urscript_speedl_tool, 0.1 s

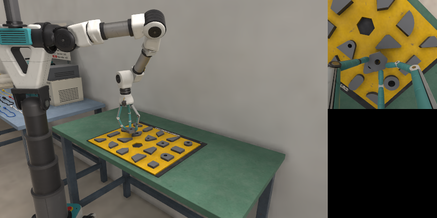R -199 515 1224, 6 100 -3, -87 6 48, 38, tips 0 -49 199, 13 9 197, -12 2 197. Base. Camera 572, 0 31 95, 100 0 0

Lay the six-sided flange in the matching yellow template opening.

speedl(in_tool([-0.002, -0.006, 0.003, 0.00, 0.00, 0.00]), a=5)
rq_move(221)
set_thumb([0.000, 0.000, 0.000])
set_index([0.000, 0.000, 0.000])
set_middle([0.000, 0.000, 0.000])
set_base([-0.050, -0.048, -0.48])
